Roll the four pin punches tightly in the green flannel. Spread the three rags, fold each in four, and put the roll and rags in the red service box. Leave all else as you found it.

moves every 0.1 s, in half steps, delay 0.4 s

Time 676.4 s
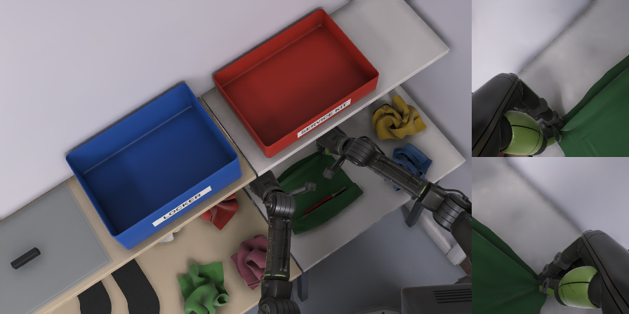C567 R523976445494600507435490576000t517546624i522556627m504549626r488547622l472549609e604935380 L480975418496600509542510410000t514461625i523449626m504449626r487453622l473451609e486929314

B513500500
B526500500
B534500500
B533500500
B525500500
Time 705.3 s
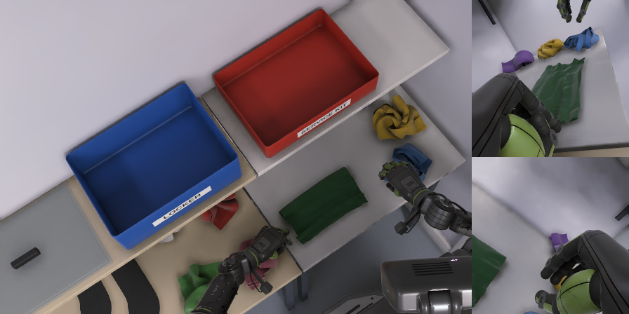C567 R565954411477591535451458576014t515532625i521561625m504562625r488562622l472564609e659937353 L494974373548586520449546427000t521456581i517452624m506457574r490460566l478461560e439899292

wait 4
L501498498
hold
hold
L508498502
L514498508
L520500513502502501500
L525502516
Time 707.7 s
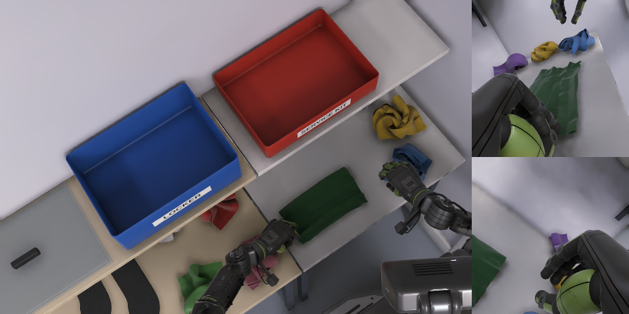C567 R565954411477591535451458576014t515532625i521561625m504562625r488562622l472564609e659937353 L499976378548586518446546429000t521456581i517452624m506457574r490460566l478461560e441901299

L501504498
L501502498
L501504498
L501504498
L501504498
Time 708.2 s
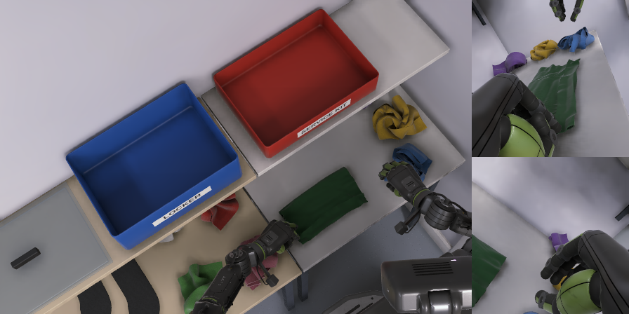C567 R565954411477591535451458576014t515532625i521561625m504562625r488562622l472564609e659937353 L499978378548586518446546429000t521456581i517452624m506457574r490460566l478461560e441902299

L499504497
L501498498
hold
hold
hold
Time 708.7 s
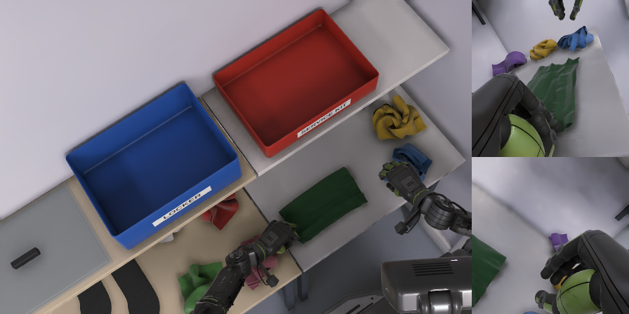C567 R565954411477591535451458576014t515532625i521561625m504562625r488562622l472564609e659937353 L499979378549586518446546430000t521456581i517452624m506457574r490460566l478461560e442903299

hold
Li500499500
hold
L502498497i500499500
L501500494
L503500490
L505500487i499497501
L507500483
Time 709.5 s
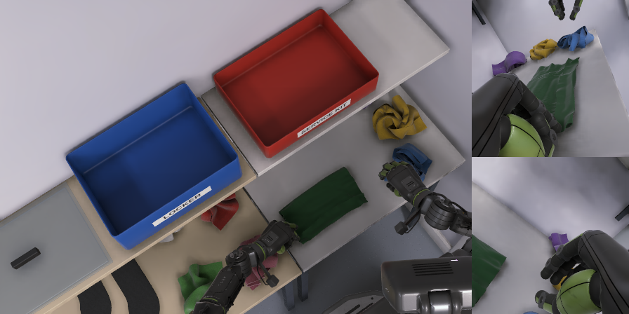C567 R565954411477591535451458576014t515532625i521561625m504562625r488562622l472564609e659937353 L499978378548586518446546429000t521456580i517453624m506457574r490460566l478461560e442903299

L507500483i499497501
L506500485
L508500486
L511500485i500501500
L512498484
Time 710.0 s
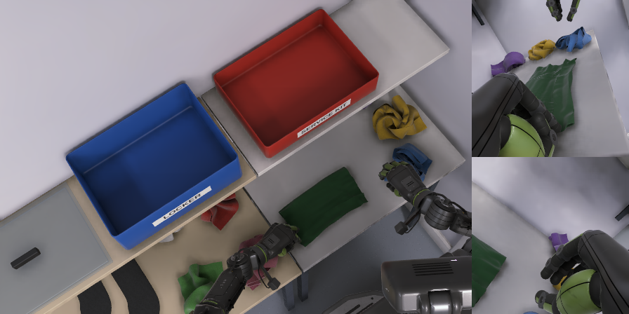C567 R565954411477591535451458576014t515532625i521561625m504562625r488562622l472564609e659937353 L500978376548586518446546429000t521456580i517453624m506457574r490460566l478461560e441903297

L510498483i500502499
L512500484i500502499
L511500485
L511498485i500503499
L508498486i501504499
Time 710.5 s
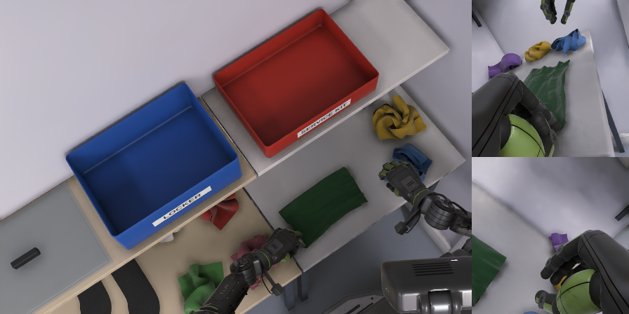C567 R565954411477591535451458576014t515532625i521561625m504562625r488562622l472564609e659937353 L503979372548586518446546429000t521456580i517450625m506457574r490460566l478461560e440903294

L506500490
Li500501500
hold
hold
L498494499
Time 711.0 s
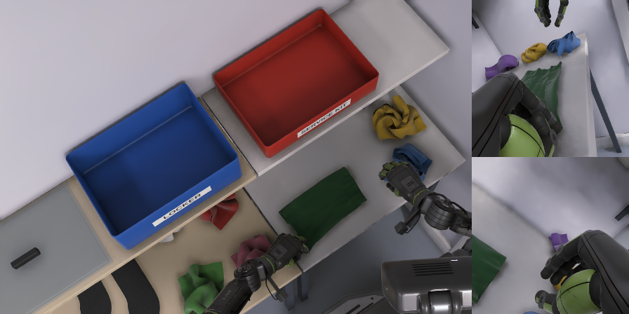C567 R565954411477591535451458576014t515532625i521561625m504562625r488562622l472564609e659937353 L505979368548586518446546429000t521456580i517453624m506457574r490460566l478461560e440904291

L498490499i500499500
L496488503
L494486506500498500500
L494488510
L495492513
L495496513i500498501
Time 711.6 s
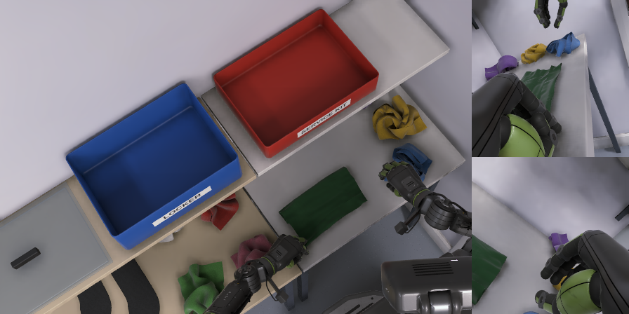C567 R565954411477591535451458576014t515532625i521561625m504562625r488562622l472564609e659937353 L505978367548586518446546429000t521456580i517453624m506457574r490460566l478461560e440903291

L496498511
L499500506
hold
hold
hold
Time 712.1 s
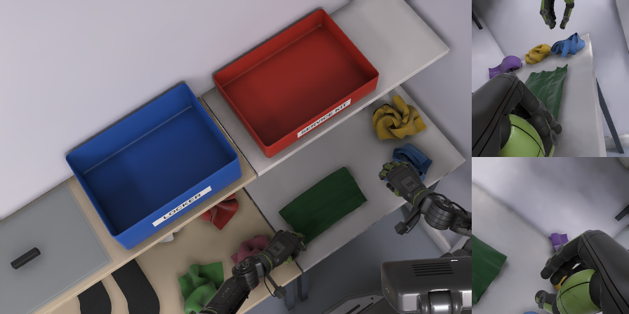C567 R565954411477591535451458576014t515532625i521561625m504562625r488562622l472564609e659937353 L504976370548586518446546429000t521456580i518454624m506457574r490460566l478461560e439902292

hold
hold
hold
L495498497
L489496496
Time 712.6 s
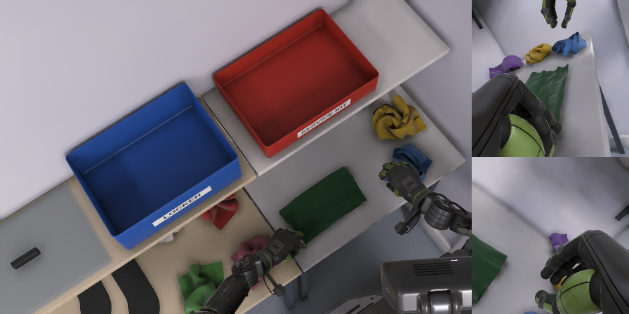C567 R565954411477591535451458576014t515532625i521561625m504562625r488562622l472564609e659937353 L504976371548586518446546429000t521456580i518453624m506457574r490460566l478461560e440902293

L481496496
L479496497
L479498500
L483500506
L486500513
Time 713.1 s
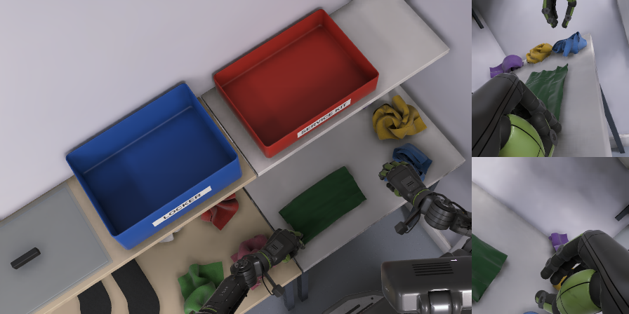C567 R565954411477591535451458576014t515532625i521561625m504562625r488562622l472564609e659937353 L503976371548586518446546429000t521456580i518452624m506457574r490460566l478461560e439901293

L488500516
L495502518
L499504518
L506504515
L509502512
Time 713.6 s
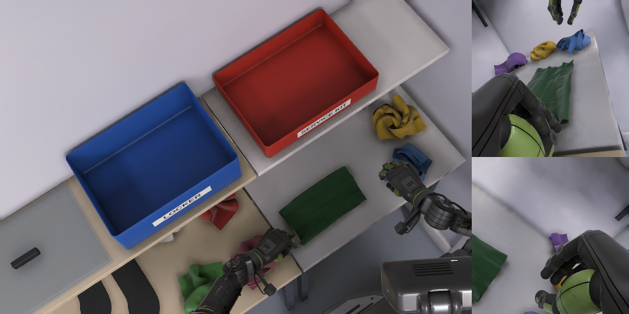C567 R565954411477591535451458576014t515532625i521561625m504562625r488562622l472564609e659937353 L497976372548586519446546429000t521456580i518452624m506457574r490460566l478461560e439900293

L511500509
L514500508
L515500506
L516502504
L520500502
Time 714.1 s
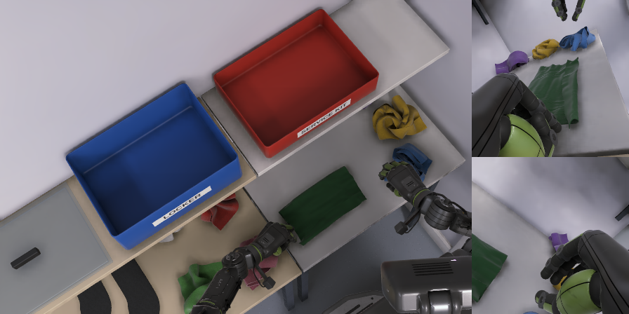C567 R565954411477591535451458576014t515532625i521561625m504562625r488562622l472564609e659937353 L497977377548586518446545429000t521456580i518452624m506457574r490460566l478461560e441902297

L518500501
L516500500
L517498498
L519498499
L519498499
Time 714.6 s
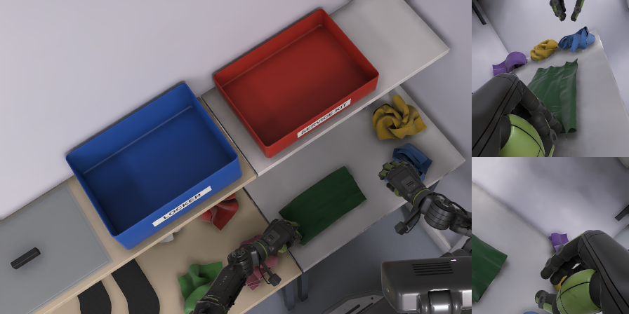C567 R565954411477591535451458576014t515532625i521561625m504562625r488562622l472564609e659937353 L501978379548586518446546429000t521456580i518452624m506457574r490460566l478461560e442903299

L518498501
L519498504
L519498506
L519498506
L518498508
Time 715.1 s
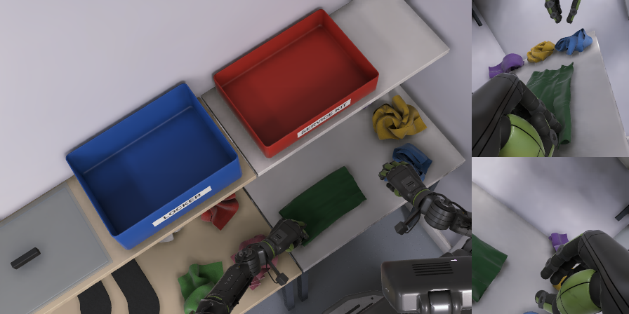C567 R565954411477591535451458576014t515532625i521561625m504562625r488562622l472564609e659937353 L506978379548586518446545429000t521456580i518452624m506457574r490460566l478461560e442904300

L520498509
L519498511
L517498510
L515498506
L511498504
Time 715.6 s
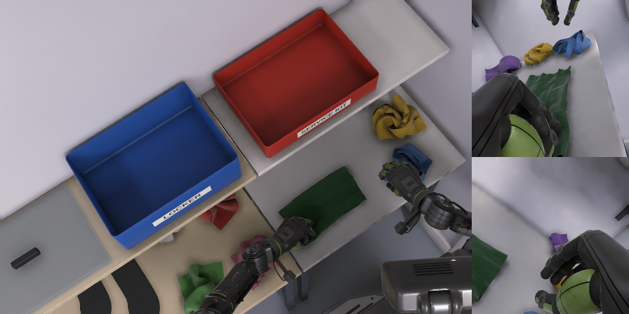C567 R565954411477591535451458576014t515532625i521561625m504562625r488562622l472564609e659937353 L510978381548586518446545429000t521456580i518452624m506457574r490460566l478461560e444906303

hold
hold
hold
hold
hold
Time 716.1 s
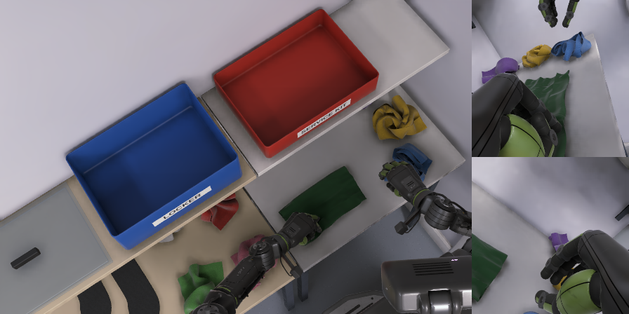C567 R565954411477591535451458576014t515532625i521561625m504562625r488562622l472564609e659937353 L515978384548586518446545429000t521456580i518452624m506457574r490460566l478461560e445907306

hold
L499498497
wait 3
R490498501497500498500t500488499i500512500m500511500r500510500l500511500 L498492499
R477500503493500496500t500476499i500524500m500519500r500524500l498521500 L495486497
R462502506492500493500t500471500i500528501m500524501r500523501l498527499 L490478497
R450502507491500492500i500519500m500519500l500518498 L489472496499500502500
R447500505488500493500i500509500m500513500r500511499l502509498 L481470496498498503500
R448500503488498493500r500507499l502503499 L473472494499496506500
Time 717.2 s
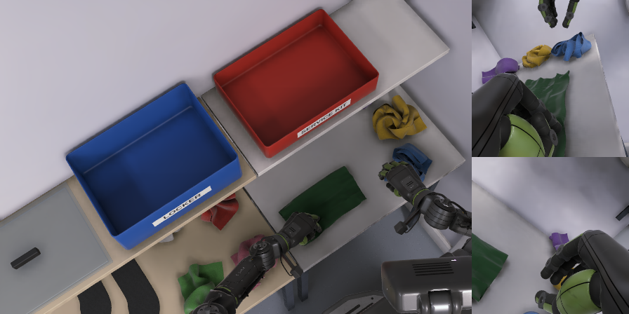C567 R564954411478591534451459577018t515531625i521563625m504564625r487564622l472566609e658938354 L515977384548586518446545429000t521456580i518452624m506457574r490460566l478461560e445906306

R449500501490498494500l501501500 L462472490500492509500
R449500501491498495500 L456472489499490513500
R447502500492498493500 L447474489498488515500
R449502501494498494500 L441476487497486517500
R449502501493498496500 L438476488498486520500
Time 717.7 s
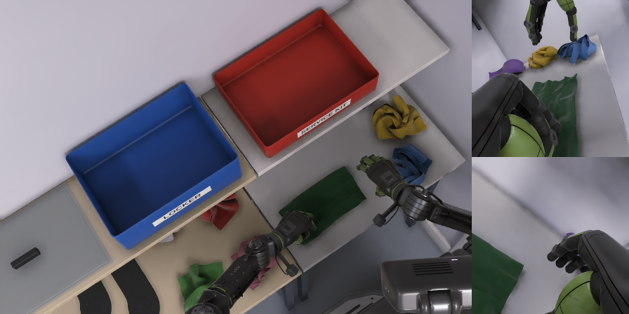C567 R553955413483595526449469580074t515502625i521591626m504590626r487589622l472593608e641946365 L511972383546587518446544428000t521456580i518452624m506457574r490460566l478461560e442899304

R450502499493498496500 L438476488498486520500
R450500499493498496500 L438476488498484520500
R450500499493498496500 L440478489497484517500
R459500500495500497500 L452480491498488515500
R472500500497500498500 L467486493499492511500
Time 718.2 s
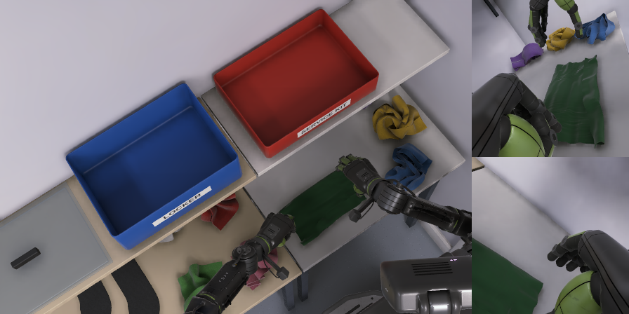C567 R537956413489598517445479581075t515501625i521592626m504592626r487592622l472593608e622950372 L495965380529593522450534421000t521456580i518452624m506457574r490460566l478461560e438886297

R488498500 L484492496499496506500
hold
hold
hold
hold
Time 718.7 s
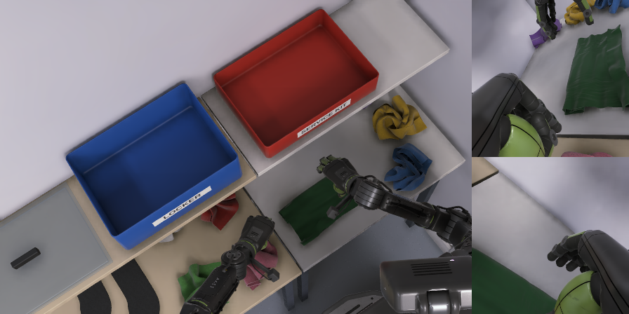C567 R525957413492599512444486581075t515501625i521592626m504592626r487592622l472593608e608950375 L479960378513596523456526414000t521456580i518452624m506457574r490460566l478461560e437874292

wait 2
R504498497 L504498500
R505500498
hold
R503498499
hold
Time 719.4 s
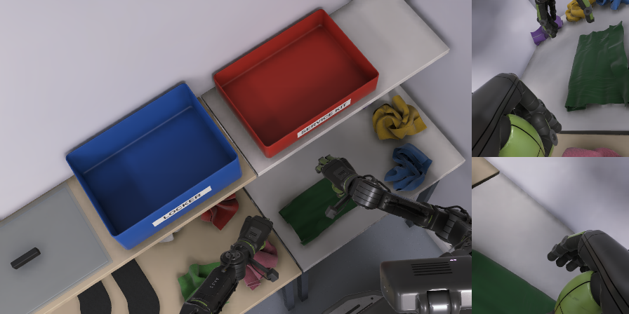C567 R524957413492599512444486581075t515501625i521592626m504592626r487592622l472593608e607950375 L479960378512597523456526414000t521456580i518452624m506457574r490460566l478461560e437874292

hold
R495504497498500499500
R487514495495502497500
R478524494493502496500
R472530493491502495500
R472532493491502495500
R473530494493504496500
